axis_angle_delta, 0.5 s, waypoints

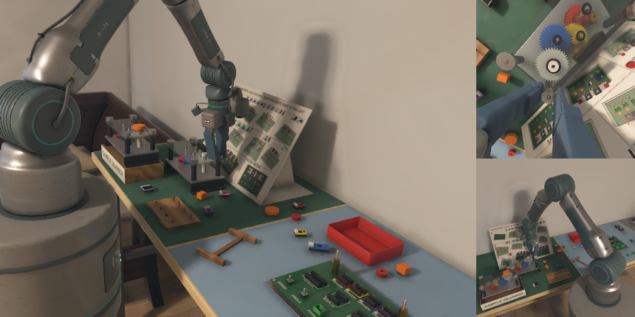R 410 427 902, 6 9 -99, 61 79 11, 22. Base. Camera 326 -850 1363, 10 93 -35, 99 -9 5

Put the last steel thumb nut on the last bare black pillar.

position: 0.0 0.3 -0.1; rotation: 0.10 -0.06 0.99 14.4; gripper: 3.7
base: 0.0 0.0 0.0
